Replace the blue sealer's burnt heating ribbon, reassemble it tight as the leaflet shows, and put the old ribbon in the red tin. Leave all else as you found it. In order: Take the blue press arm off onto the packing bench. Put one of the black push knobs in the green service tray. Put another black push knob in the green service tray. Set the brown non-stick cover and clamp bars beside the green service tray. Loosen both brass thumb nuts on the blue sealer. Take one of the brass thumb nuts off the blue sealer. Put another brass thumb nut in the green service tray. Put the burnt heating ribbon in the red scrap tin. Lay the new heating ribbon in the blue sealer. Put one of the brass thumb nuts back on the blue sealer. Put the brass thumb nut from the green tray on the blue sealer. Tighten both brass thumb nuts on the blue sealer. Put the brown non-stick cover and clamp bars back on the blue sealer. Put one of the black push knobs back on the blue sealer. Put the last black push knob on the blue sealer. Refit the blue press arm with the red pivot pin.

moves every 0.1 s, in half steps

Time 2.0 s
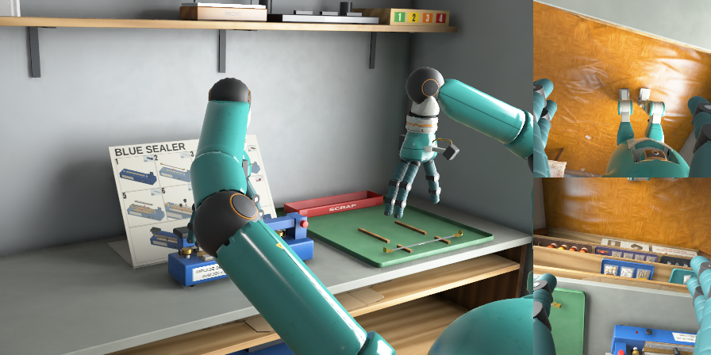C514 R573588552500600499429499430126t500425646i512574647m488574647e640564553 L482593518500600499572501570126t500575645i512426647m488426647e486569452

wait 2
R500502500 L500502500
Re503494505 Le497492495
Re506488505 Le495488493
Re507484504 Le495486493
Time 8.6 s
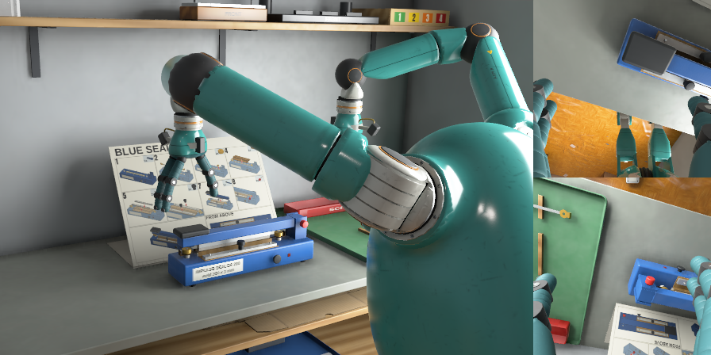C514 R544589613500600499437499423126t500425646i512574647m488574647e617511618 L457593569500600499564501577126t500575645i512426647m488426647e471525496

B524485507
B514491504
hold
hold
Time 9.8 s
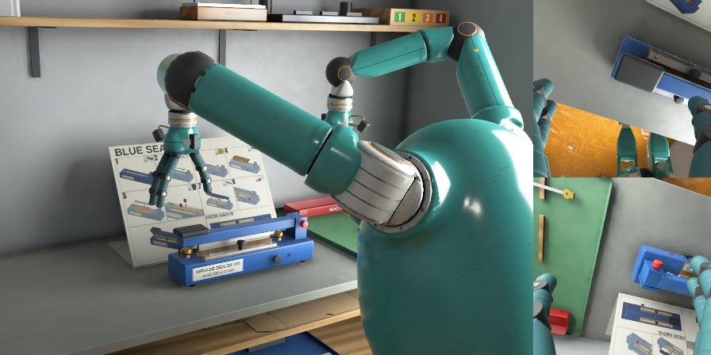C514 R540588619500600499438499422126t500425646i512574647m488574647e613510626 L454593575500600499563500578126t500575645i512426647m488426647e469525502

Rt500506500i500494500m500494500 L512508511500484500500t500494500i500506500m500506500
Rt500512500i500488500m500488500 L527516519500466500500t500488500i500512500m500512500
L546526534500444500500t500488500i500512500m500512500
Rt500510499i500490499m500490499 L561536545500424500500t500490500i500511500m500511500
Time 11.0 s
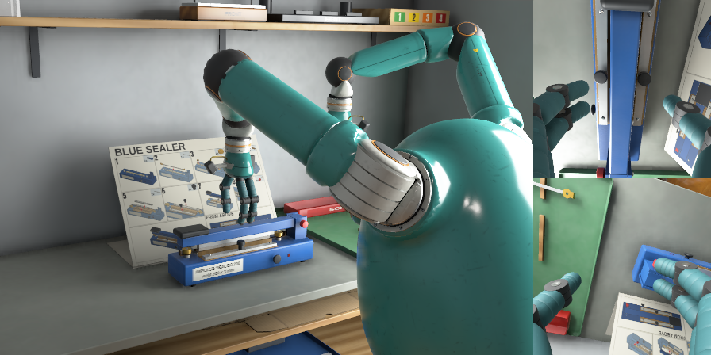C514 R540588619500600499438499422068t500452646i512537647m488537647e613510626 L483610596500600499446500584070t500549646i512462647m488462647e482525526

Rt500509500i500488500m500488500 L500500500t500491500i500505500m500505500
Rt500509500i500488500m500488500 Lt500491500i500505500m500505500
Rt500511500i500495500m500495500 Lt500489500
Rt500512500i500494500m500494500 Lt500499499
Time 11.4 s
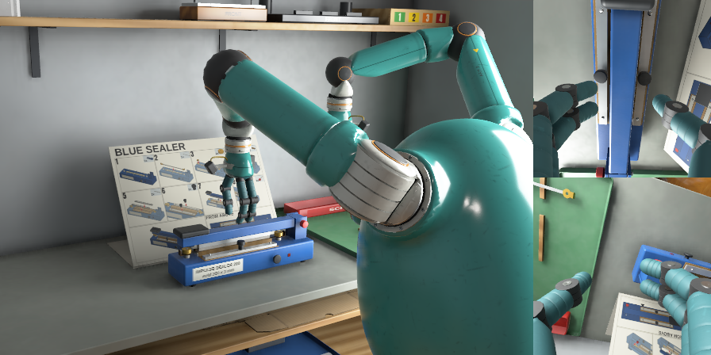C514 R540588619500600499438499422045t500463646i512525647m488525647e613510626 L483610596500600500446500584052t500538646i512469647m488469647e482525526

Rt500512500 Lt500495499i500506499m500506499
Rt500506500i500499500m500499500 Lt500498499i500501499m500501499
Rt500505499i500495499m500495499 Lt500491499i500505499m500505499
Rt500505500i500499500m500499500 Lt500497500i500498500m500498500
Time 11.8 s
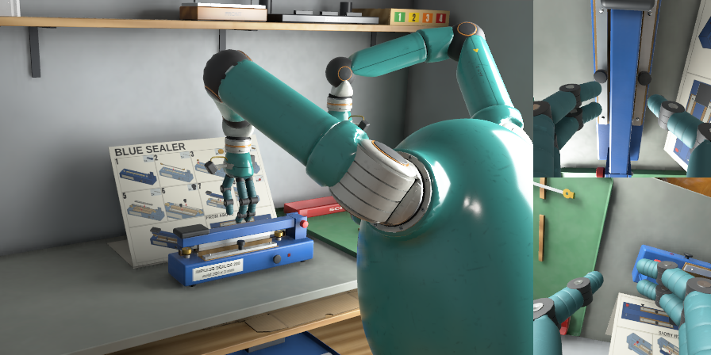C514 R540588619500600499438499422032t500473646i512522647m488522647e613510626 L483610596500600500446500584044t500533645i512472646m488472646e482525526

R503500503501502501500t500505499i500496499m500496499
R509498510503504503500t500510497i500493498m500493498 Lt500501501
R517496522507510507500t500502500i500501500m500501500e529494496
R527494530509514510500e546492494
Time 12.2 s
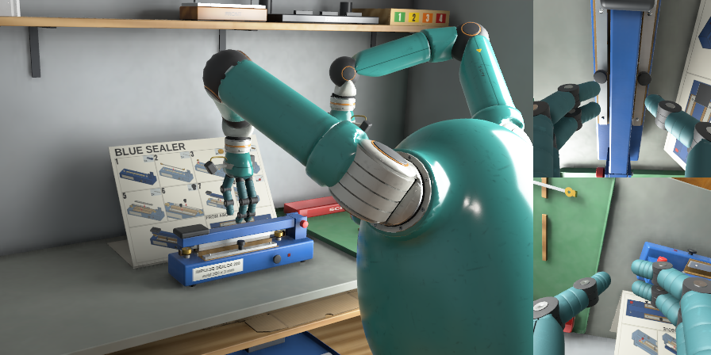C514 R542588622498600501435499424018t500481644i512517645m488517645e616510626 L482610596500600500446500584044t500532646i512471646m488471646e482525526

R533494535509518513500e560498498
R536496535507520517500e567502497
R537502529507520520500t500499500e574508499
R536506519503518521500e574518502
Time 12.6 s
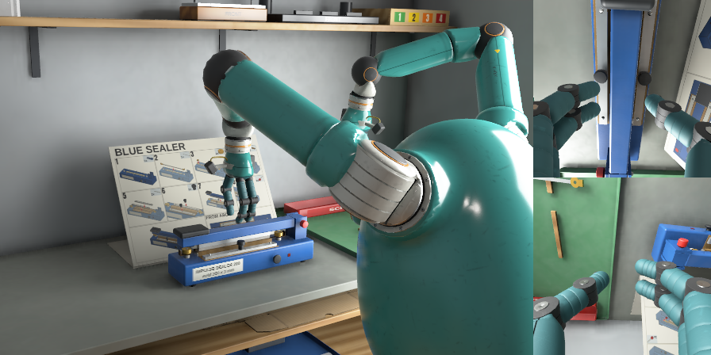C514 R549587629486599509425495434025t500478645i512521646m488521646e631511626 L483610596500600500446500584044t500532646i512471646m488471646e482525526

R529510509499516523500e569524503
R521516500497514521500e561530505
R513516491496510520500e551532506
R508514485493506517500e539530508
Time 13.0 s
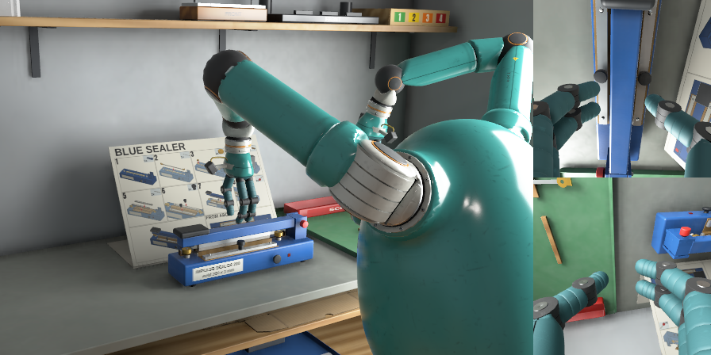C514 R554590629471595509420481443026t500478645i512521646m488521646e644517627 L483610596500600499446501584044t500532646i512471646m488471646e481525526

R504510483494504514500e529524506
R501508486495502510500e517516504
R501508492e507512505
Re504504502
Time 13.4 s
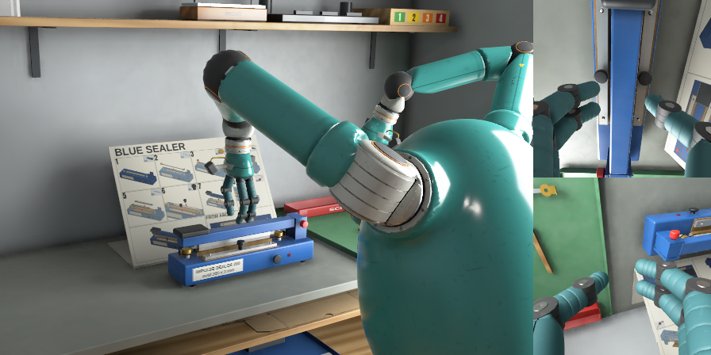C514 R555592626464593506421473445026t500478645i512521646m488521646e649521628 L483610596500600500446500584044t500532646i512471646m488471646e482525526

R500500500
hold
hold
hold
R500500503
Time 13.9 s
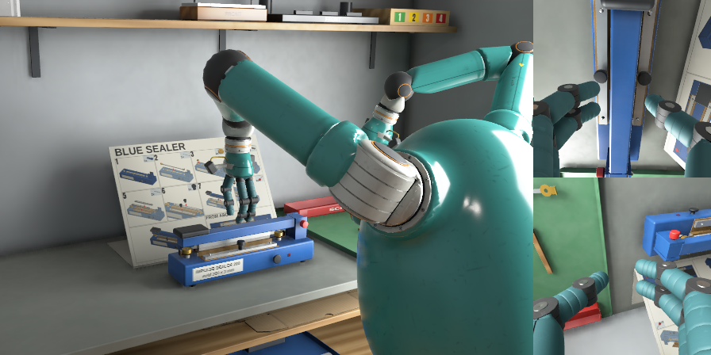C514 R555592626464593506421473445026t500478645i512521646m488521646e648521628 L483610596500600500446500584044t500532646i512471646m488471646e482525526

R501498504500502503500
R501498507498504504500e510510502
R502498511497504503500e510510502
R502498514496504504500e511514504
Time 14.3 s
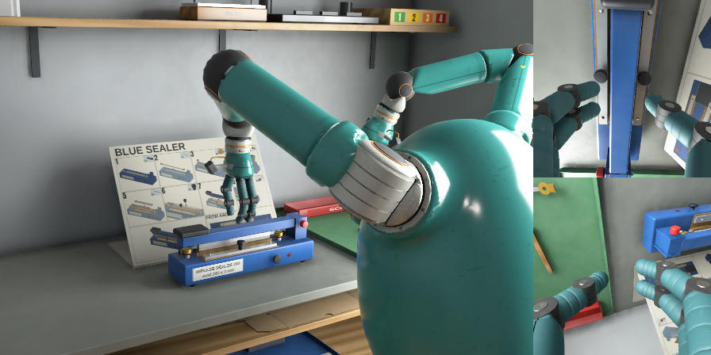C514 R555591628462592506420471447026t500478645i512521646m488521646e650523629 L483610596500600500446500584044t500532646i512471646m488471646e482525526

R500500516494506505500e515522508
R502498517494508505500e514526509
R502502517491508505500e513530512
R496504517490506506500e512534513
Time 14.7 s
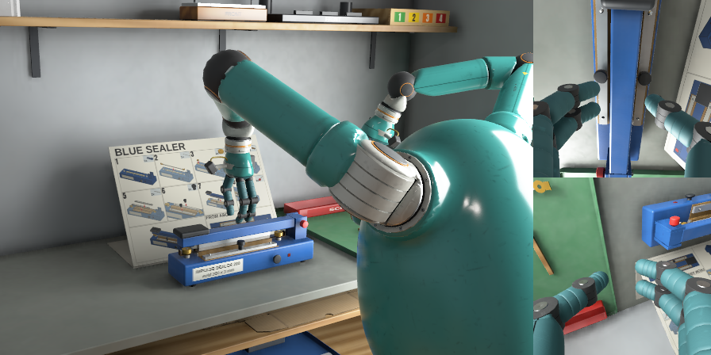C514 R555591631459591504419466452026t500478645i512521646m488521646e653529631 L483610596500600500446500584044t500532646i512471646m488471646e482525526

R495506515490506506500e510536515
R492510512490504506500e504542520
R487510509488502505500e500544524
R484514503486502505500
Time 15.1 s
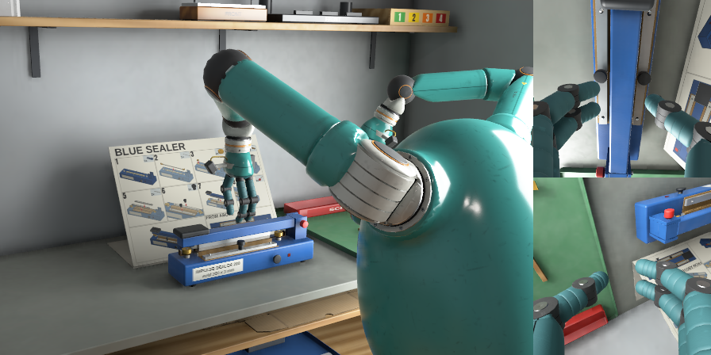C514 R553593634455589497419457459026t500478645i512521646m488521646e654538635 L483610596500600500446500584044t500532646i512471646m488471646e482525526

R476516497486498505500e486544526
R472518493487496503500e480546529
R465522485487494501500e465548533
R463526479486490499500e457540533
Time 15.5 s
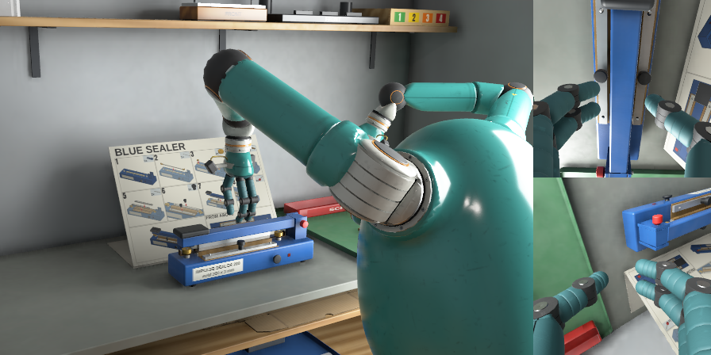C514 R547597632453587486421451462026t500478645i512521646m488521646e649548641 L483610596500600500446500584044t500532646i512471646m488471646e482525526

R458522473487488498500e453532528
R458520468492486497500e446526527
R457520463495484494500e438520526
R457526458495482491500e428514524
